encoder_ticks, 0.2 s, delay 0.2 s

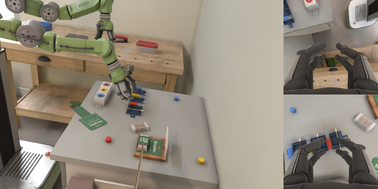R joints -13 10 57 22 151 67 -79, 713 -97 77, 55 -4 -83, -20 -98 -9, 28, tips 18 -22 147, 18 22 147, -18 22 147, -18 -22 147. L joints 12 -21 87 48 132 145 101, 496 246 176, 8 -14 -99, -97 22 -11, 25, tips 18 21 147, 18 -20 147, -18 -20 147, -18 20 147. Torso joints 839. Base. Camera 831 -1124 679, -5 87 -50, 99 13 11
1905,2163,2700,2296,3766,2808,1148,28,18,-22,147,18,22,147,-18,22,147,-18,-22,147,2181,1814,3037,2594,3545,3696,3195,25,18,21,147,18,-20,147,-18,-20,147,-18,20,147,839,0,0,2048

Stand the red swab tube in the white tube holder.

1908,2150,2707,2290,3796,2761,1015,28,18,-22,146,18,22,147,-18,22,147,-18,-22,147,2181,1817,3029,2600,3543,3698,3193,26,18,21,147,18,-21,147,-18,-21,147,-18,21,147,839,0,0,2048
